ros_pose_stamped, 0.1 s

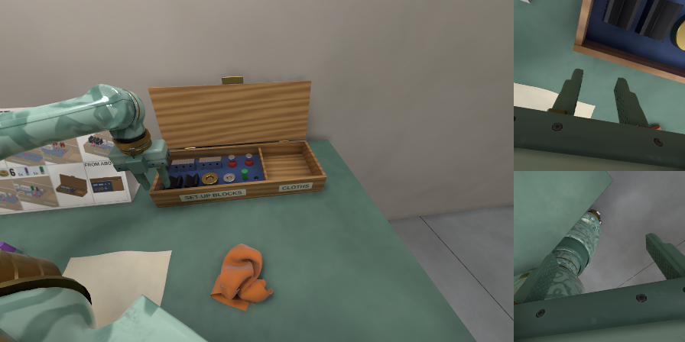R 297 -285 1107, 0 0 -100, 0 -100 0, 110. L 345 426 981, -1 0 -100, 60 -80 0, 41. Base. Head 26 43. Camera 154 36 1345, 66 32 -68, 43 -90 0
right_pose: {position: {x: 0.2974, y: -0.2852, z: 1.1073}, orientation: {x: -1.000, y: 0.000, z: 0.001, w: 0.001}}
right_gripper: {position: 0.1100}
left_pose: {position: {x: 0.3449, y: 0.4257, z: 0.9807}, orientation: {x: 0.948, y: 0.317, z: -0.004, w: 0.000}}
left_gripper: {position: 0.0406}
base: {forward: 0.0000, left: 0.0000, turn_left: 0.000}
head: {pan: 0.449, tilt: 0.750}

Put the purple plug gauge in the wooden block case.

right_pose: {position: {x: 0.2975, y: -0.2852, z: 1.1073}, orientation: {x: -1.000, y: 0.000, z: 0.000, w: 0.000}}
left_pose: {position: {x: 0.3069, y: 0.4616, z: 0.9803}, orientation: {x: 0.946, y: 0.325, z: -0.004, w: -0.004}}
base: {forward: 0.0000, left: -0.0001, turn_left: 0.000}
head: {pan: 0.446, tilt: 0.749}
